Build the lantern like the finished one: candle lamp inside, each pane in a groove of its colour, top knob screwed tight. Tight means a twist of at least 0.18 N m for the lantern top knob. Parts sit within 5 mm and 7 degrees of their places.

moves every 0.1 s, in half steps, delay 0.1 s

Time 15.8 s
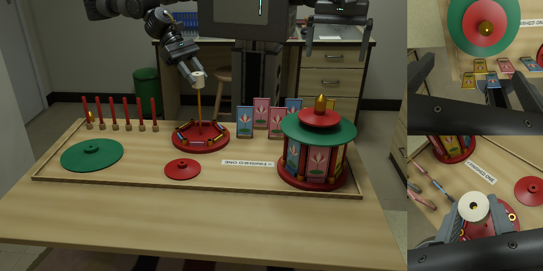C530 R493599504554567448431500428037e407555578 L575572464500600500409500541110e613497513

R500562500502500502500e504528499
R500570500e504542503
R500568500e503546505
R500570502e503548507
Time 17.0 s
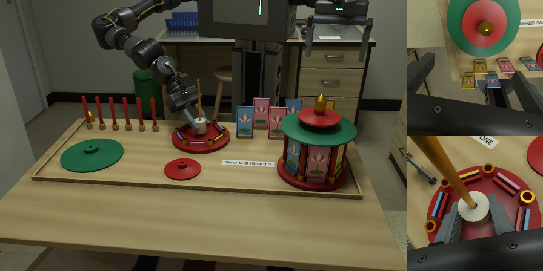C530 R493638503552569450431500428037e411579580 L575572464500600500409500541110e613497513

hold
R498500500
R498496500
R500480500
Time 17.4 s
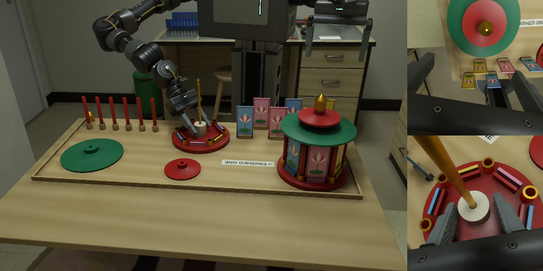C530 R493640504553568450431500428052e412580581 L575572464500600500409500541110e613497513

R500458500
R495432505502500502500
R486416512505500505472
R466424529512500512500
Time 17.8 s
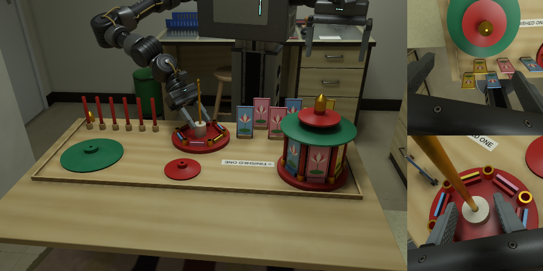C530 R492631504552569450431500428052e409572580 L575572464500600500409500541110e613497513

R443444546519500521500
R425460558525500526500
R417466561528500528500e483408508
R407470556530500531500e487410506
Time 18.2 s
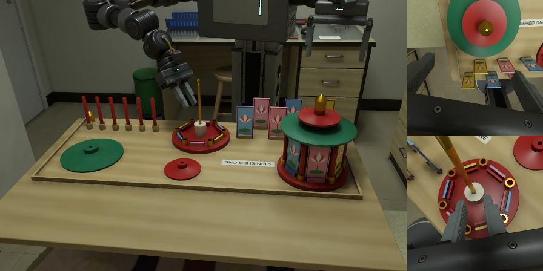C530 R483621512543580458430500428024e406560581 L575572464500600500409500541110e613497513

R403472545530500531500e497414504
R403482527530498531500e507432495
R405492513528498528500e518438486
R425502500523500523500e525446479
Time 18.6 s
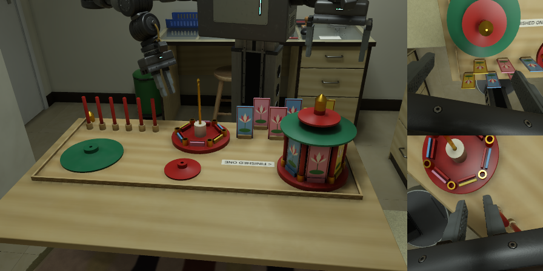C530 R465615521526593474430500428024e404544582 L575572464500600500409500541110e613497513

R452512495518500517500e525464477
R476512497509500509500
R492504499503500505500
R498500500
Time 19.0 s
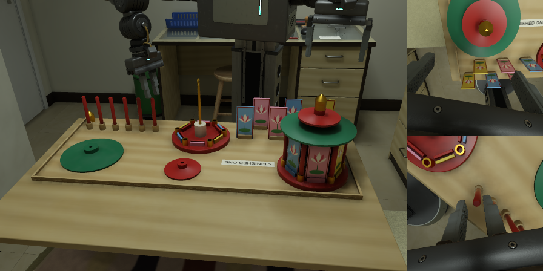C530 R454617520515598486431501428024e408537579 L575572464500600500409500541110e613497513

hold
hold
R500516500
R502534500
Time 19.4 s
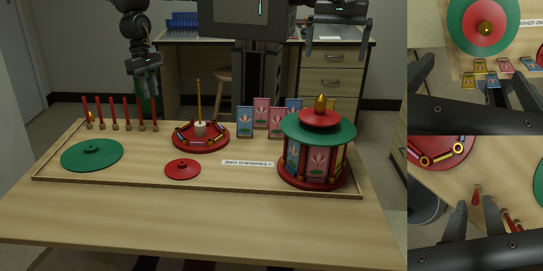C530 R453617520514598486431500428024e409537578 L575572464500600500409500541110e613497513

R500542500
R500534500
R500520500
hold
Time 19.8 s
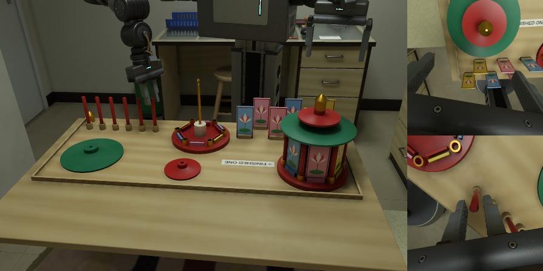C530 R453623520514598486431500428024e409541578 L575572464500600500409500541110e613497513

hold
R500498500500500500476
hold
hold
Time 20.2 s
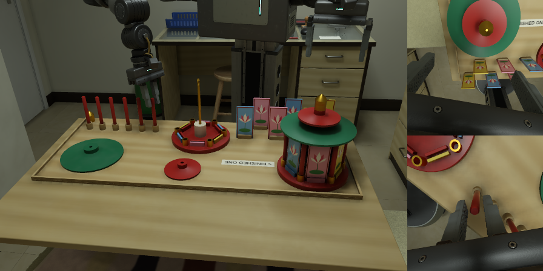C530 R454624520514598486431500428022e409542577 L575572464500600500409500541110e613497513

hold
R500496500
R500480500
R502458500
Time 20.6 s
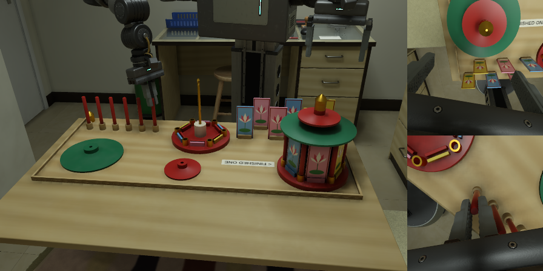C530 R454624520514598486431500428011e409542577 L575572464500600500409500541110e613497513

R506428501
R516414500e514424504
R544428500e525432491
R575460500e540456473
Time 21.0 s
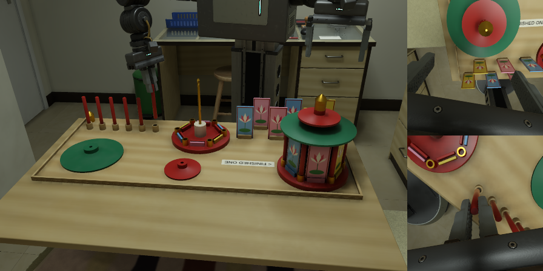C530 R457609520514598486431500428011e411529578 L575572464500600500409500541110e613497513

R601494500
R613508498
R621518499
R621516501
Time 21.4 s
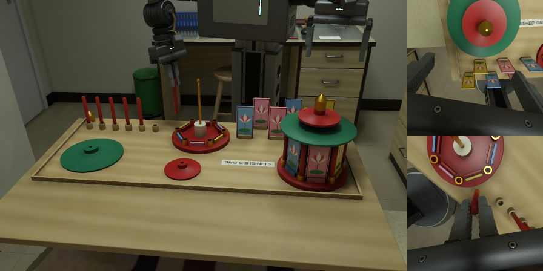C530 R475609520514598486431500428011e419528571 L575572464500600500409500541110e613497513

R619518503
R611518502
R585520500
R555520500
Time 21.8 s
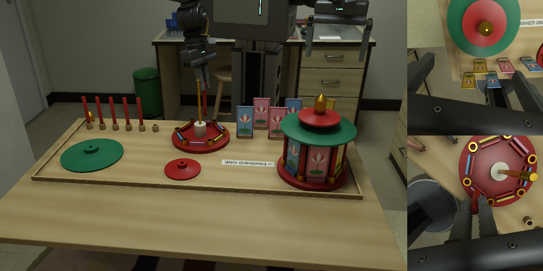C530 R500613520514598486431500428011e438531558 L575572464500600500409500541110e613497513

R524512499
hold
hold
hold
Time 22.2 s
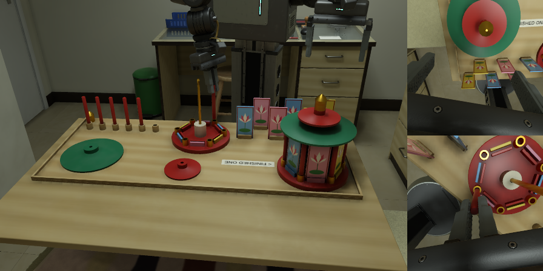C530 R503614520514598486431500428011e441533557 L575572464500600500409500541110e613497513

hold
hold
R500500498
R501502496
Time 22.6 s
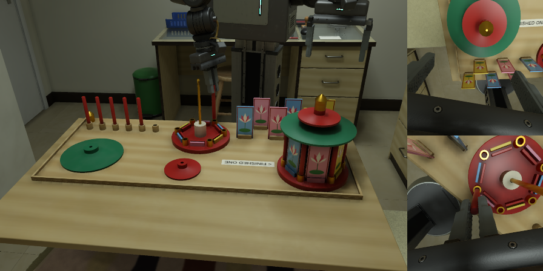C530 R503614520514598486431500428011e441533557 L575572464500600500409500541110e613497513

R500506498
R500510500
R500510500
R500510500
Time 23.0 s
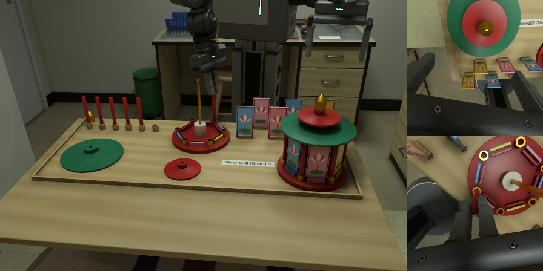C530 R503616519514598486431500428011e441534556 L575572464500600500409500541110e613497513

R500510500
R500512500
R500512500
R500510500
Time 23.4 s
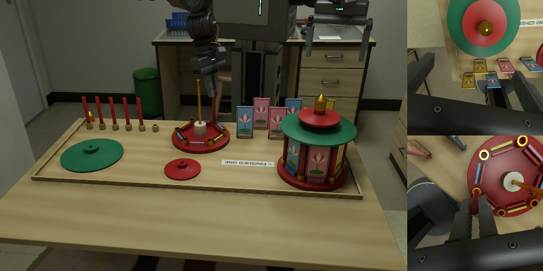C530 R503618519514598486431500428011e441535556 L575572464500600500409500541110e613497513

R500510500
R500510500
R500510500
R500508500
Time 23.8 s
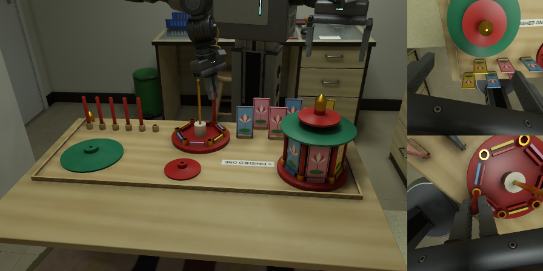C530 R503620519514598486431500428011e441536556 L575572464500600500409500541110e613497513

hold
hold
hold
R500500500500500500513
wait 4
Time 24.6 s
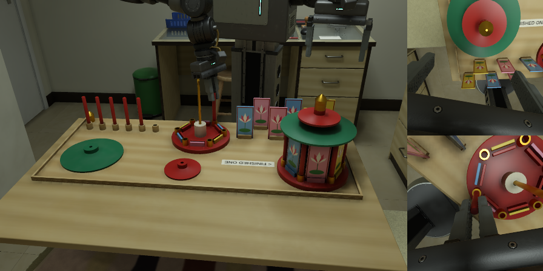C530 R503621519514598487431500428011e441537556 L575572464500600500409500541110e613497513

hold
hold
hold
R500488502
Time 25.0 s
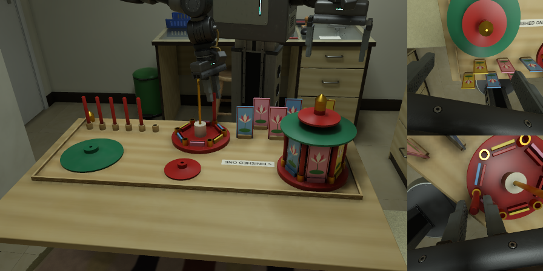C530 R503621519514598486431500428024e441537556 L575572464500600500409500541110e613497513

R500470502
R494446501
R488428500
R464432501e472448524
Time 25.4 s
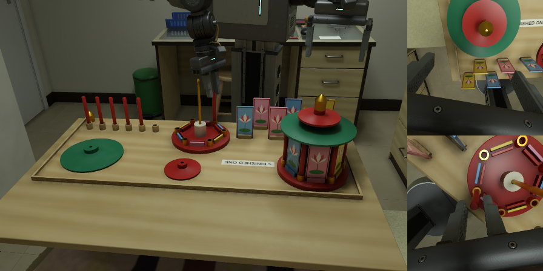C530 R503616519514598486431500428024e441534556 L575572464500600500409500541110e613497513

R433460503e449466533
R404492505
R388512504
R382518506
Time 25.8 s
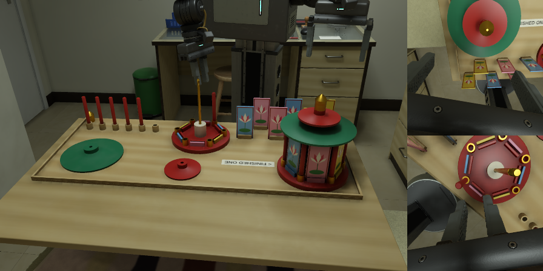C530 R489607520514598486431500428024e428528565 L575572464500600500409500541110e613497513

R382520506
R384518504
R382518504
R386518504
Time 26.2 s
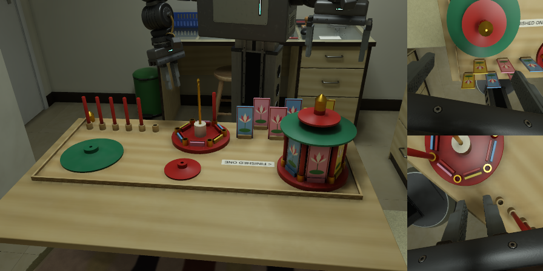C530 R465611521514598486431500428024e413531575 L575572464500600500409500541110e613497513

R388522504
R406522505
R433522503
R465516501
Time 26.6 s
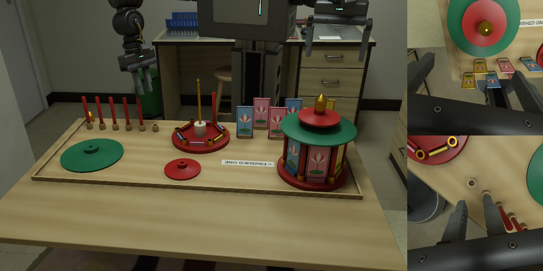C530 R445615522515598486431500428024e405534583 L575572464500600500409500541110e613497513

R486508500
hold
hold
hold
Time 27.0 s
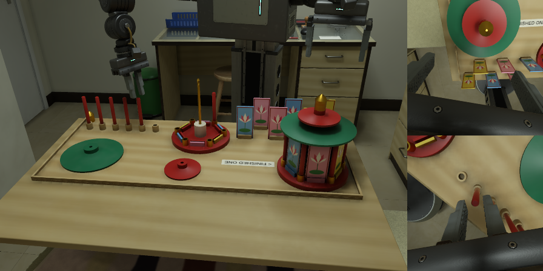C530 R442617522514598487431500428024e404535584 L575572464500600500409500541110e613497513

R502516500
R502532500
R502540500e503518492
R500534498
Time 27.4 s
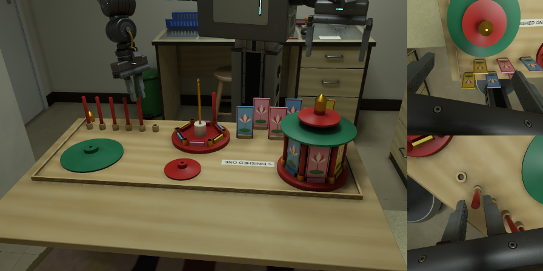C530 R442621522514598487431500428024e404537584 L575572464500600500409500541110e613497513

R500520500
hold
hold
R500500500500500500476
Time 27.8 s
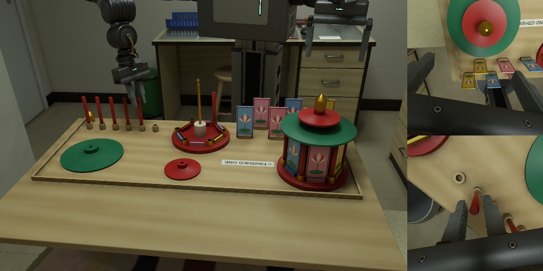C530 R442624522514598486431500428024e404539583 L575572464500600500409500541110e613497513

hold
hold
hold
R500496500 L500500502500502500460
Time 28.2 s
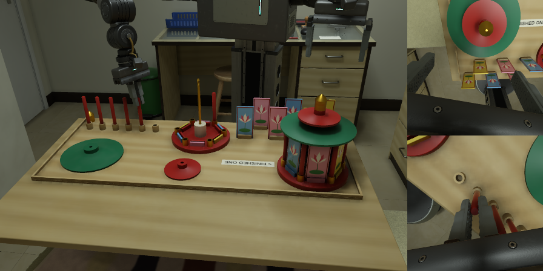C530 R442624522514598487431500428011e404539583 L575572464500600500409500541110e613497513

R500482500 L492508511500508500460
R502462500 L484520524500516500460
R504436501 L474534543500526500460
R512422502 L468544556500536500460
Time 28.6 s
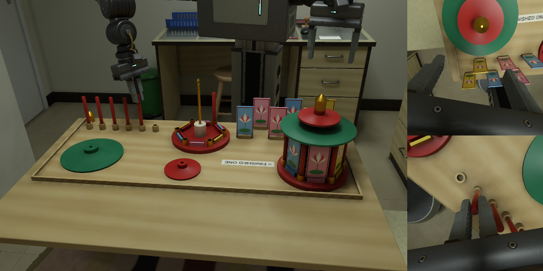C530 R442620522514598486431500428011e404537583 L573575467500600500412500547076e614497513

R536436501 L463550563500540500460
R564464501500500500500 L461552563500542500463
R589492500 L459552561500542502500
R599504500 L461552561502542502500e491512491
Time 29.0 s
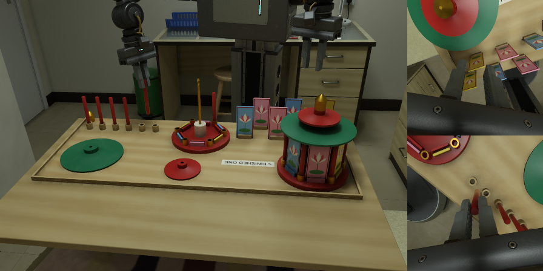C530 R451609522514598486430500428011e407530582 L565584479501600500428501569019e617500511

R605510501 L461550561502542500500e483508492
R605510503 L461550563500542500500
R603512502 L459552565500542500500
R595514501e557502454 L461550563500542500500
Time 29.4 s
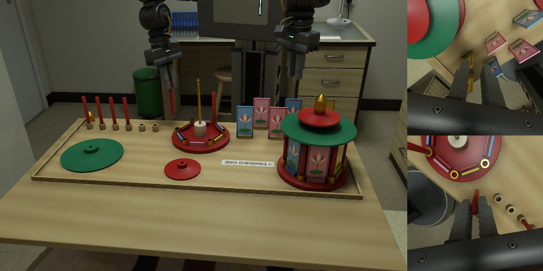C530 R471611522514598486431500428011e416530573 L558595491500600500451501587018e613503509

R572518502 L461552563502542500500
R544516502 L461552563502542502500
R520512501 L459552563500542500500
L459550563500542500500
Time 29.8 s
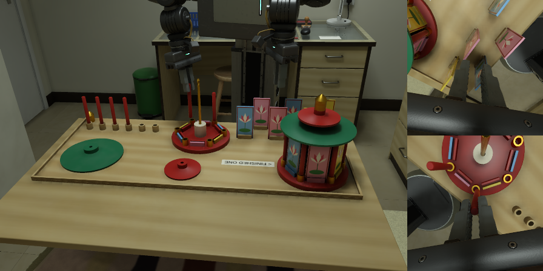C530 R484614522514598486431500428011e425532565 L550605504500600500478500598018e606507506

L461550561500542500500e437520489
L464550557502540502500
L474544543500532500500
L484534526500522500500
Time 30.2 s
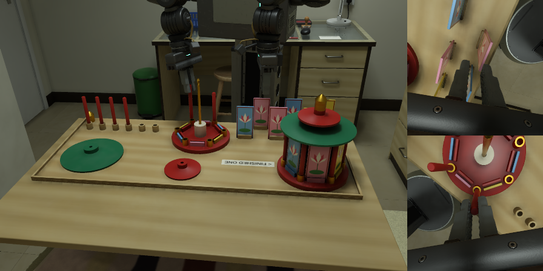C530 R484614522514598486431500428011e425532565 L542615516500600500506500600018e593511503

L492518513500512500500
hold
hold
hold
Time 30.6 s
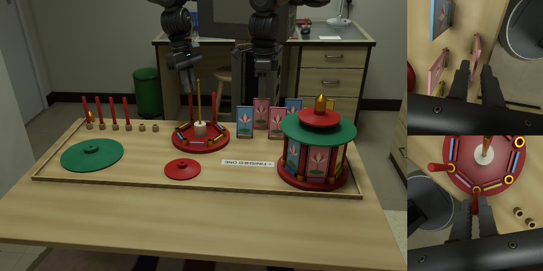C530 R484614522514598486431500428011e425532565 L541619518500600500514500599018e588514502

L502500500
R502500500 L504500501
R502502498 L504502503500502500500
R502506498 L502506500
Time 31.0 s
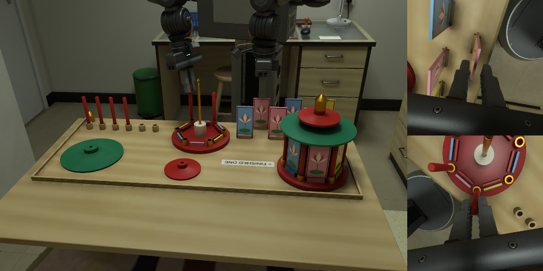C530 R485614522514598486431500428011e426532565 L541619518500600500514500599018e589514502

R502510500 L500512500
R500512502 L500514500
R500510500 L500512502
R500510500 L500512500
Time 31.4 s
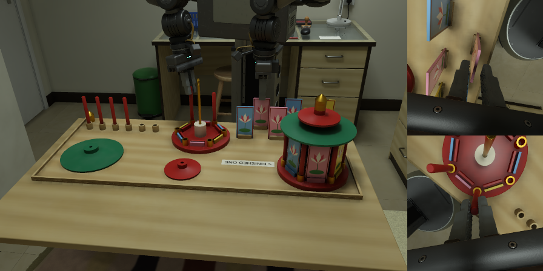C530 R485616522514598486431500428011e426533564 L541621518500600500515500599018e589516501

R500510500 L500512500
R500512500 L500512500
R500512500 L500512500
R500512502 L500512500
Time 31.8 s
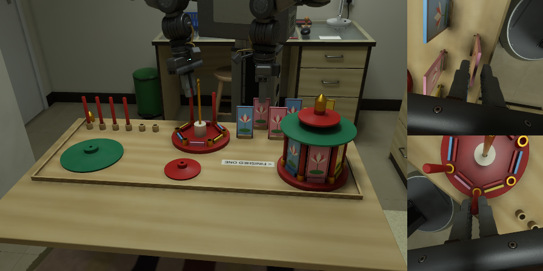C530 R485618522514598486431500428011e426535564 L541623518500600500515500599018e588518501

R500510502 L502512500
R500510500 L502512502
R500508500 L500510500
hold
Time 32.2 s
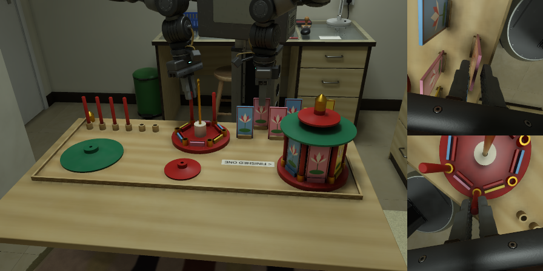C530 R485621522514598486431500428011e426537564 L542626518500600500515500599018e587520500

hold
L500500502
hold
R500500500500500500513 L500500500500500500482
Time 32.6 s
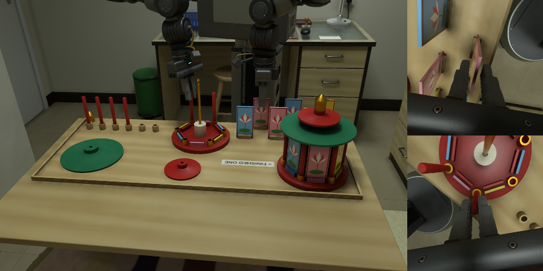C530 R485621522514598486431500428011e426537564 L541626518500600500514500599018e587520500

hold
hold
hold
hold
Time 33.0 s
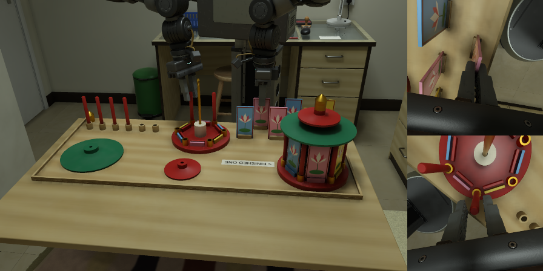C530 R485621522514598486431500428024e426537564 L541626518500600500514500599003e587521500

hold
R500498500 L500496502
R500482500 L500480502
R500462500 L498460502e509464511
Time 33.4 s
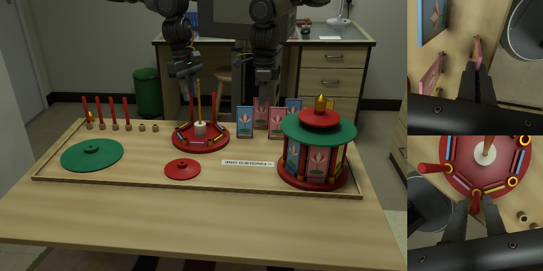C530 R485621522514598486431500428024e426537564 L541626518500600500514500599003e587520500

R494440501 L489436505e503446521
R484430502 L474420510e494434527
R455448504 L449420519e473438531
R427476504 L428428524e449448533
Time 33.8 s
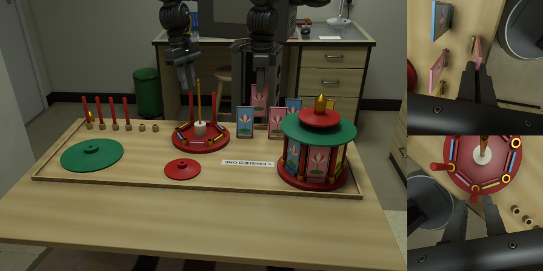C530 R482608522514598486431500428024e423528567 L537611520500600500514500599003e586508505

R403502502 L412434526e436454535
R395514501 L406436523500498500500e434458537
R393518503 L406436521e436464537
R396516504 L411438516e438468540
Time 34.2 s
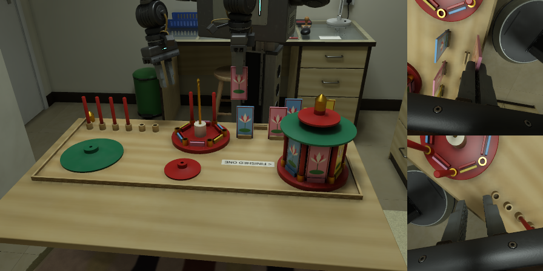C530 R464609522515598486431500428024e414529574 L521600524501600500514500599003e576501511

R396516504 L412438508e440470542
R396518504 L409440497e441474544
R397518502 L413444484e443480543
R405520503 L425460475e447492535
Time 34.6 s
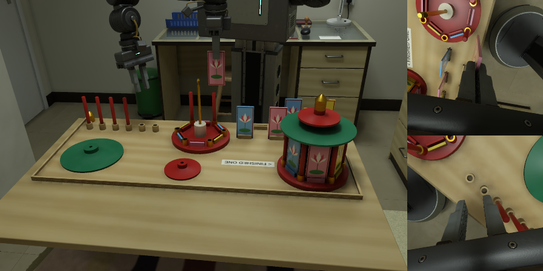C530 R444613523515598486431500428024e405532584 L503587525500600500514500599003e564495519

R427518500 L447500474e458512514
R455518502 L472546482e467534491
R482512499 L491586489e475552474
L499604494e478562469
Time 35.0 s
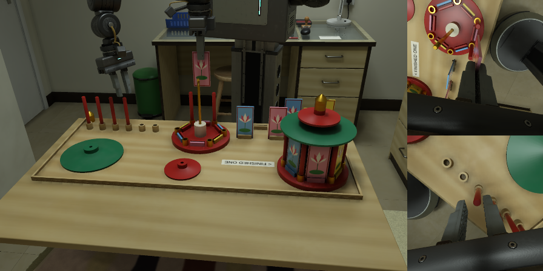C530 R430616524515598486431500428024e400534589 L494590522500600500514500599003e554497523

L502612498e478570469
L500608502e478570473
L500586502e482556481
L500560502e488540488
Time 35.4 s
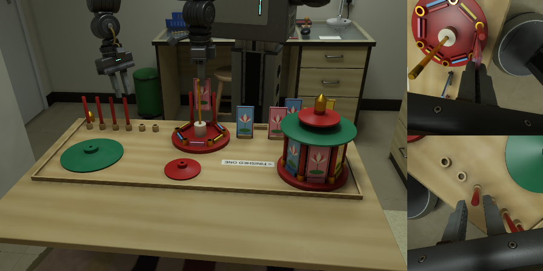C530 R430617524514598486431500428024e400535590 L494611521500600500514500599003e550510517

L502530500e495520493
hold
hold
hold
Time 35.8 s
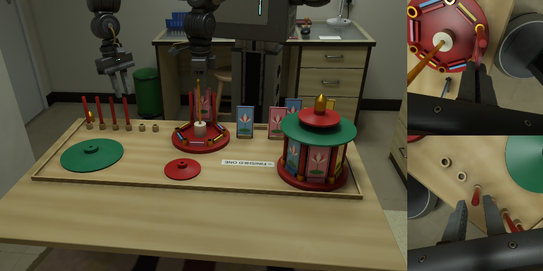C530 R430617524514598486431500428024e400534590 L494617521500600500514500599003e548516515

hold
R500502500 L500500500
R502504500 L500502500
R502508500 L500506502
R502510500 L500508502
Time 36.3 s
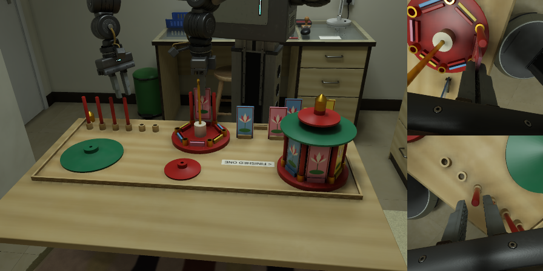C530 R430617524514598486431500428024e400535589 L494617521500600500514500599003e548516515

R500512500 L500508500
R500510500 L500508500
R500510500 L500510500
R500510500 L500510500500502500500
